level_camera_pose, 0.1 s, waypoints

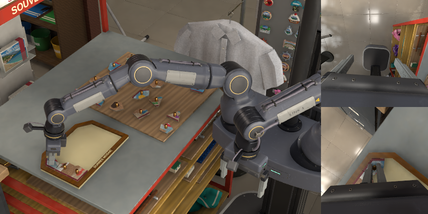R -409 1248 1232, -21 98 -4, -19 0 98, 10. L 217 1045 935, 0 100 0, -78 0 62, 110. Base. Camera 1281, -1 63 77, 100 1 0
R398812558479598496481500598010 L554761484500600500422500562110 B500500500

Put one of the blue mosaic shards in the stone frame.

R398812558479598496480500598023 B500500501
